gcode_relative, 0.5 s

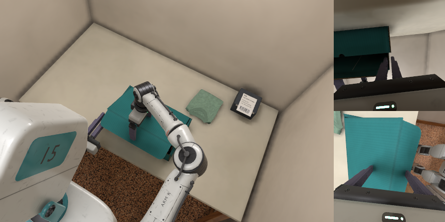R 505 -3 154, -4 0 -100, -100 0 4, 120. L 473 167 114, 100 0 -4, 0 100 -6, 13. Base. Camera 93 -230 1179, 46 14 -88, 48 -87 11

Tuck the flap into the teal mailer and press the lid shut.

T1 G91 G1 X0.0 Y-0.3 Z-0.2 A0.0 B0.0 C0.0 S120.0
T2 G91 G1 X-18.5 Y41.3 Z2.0
